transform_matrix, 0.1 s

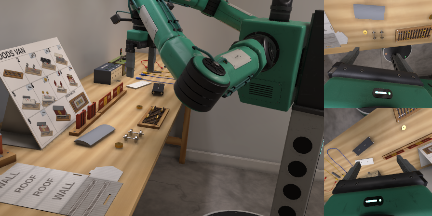R 575 16 267, 0 0 -100, 0 100 0, 110. L 352 459 232, 0 0 -100, 0 -100 0, 110. Base. Camera -179 1354 463, 42 -85 -32, -88 -47 8
right matrix: -1.000 0.001 -0.002 0.575 0.001 1.000 -0.002 0.016 0.002 -0.002 -1.000 0.267; gripper: 0.110
left matrix: 1.000 0.000 -0.003 0.352 0.000 -1.000 -0.002 0.459 -0.003 0.002 -1.000 0.232; gripper: 0.110
base: 0.000 0.000 0.000

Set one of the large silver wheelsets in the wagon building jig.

right matrix: -1.000 0.001 -0.001 0.574 0.001 1.000 0.000 0.016 0.001 0.000 -1.000 0.267
left matrix: 1.000 0.000 -0.002 0.355 0.000 -1.000 -0.001 0.457 -0.002 0.001 -1.000 0.231
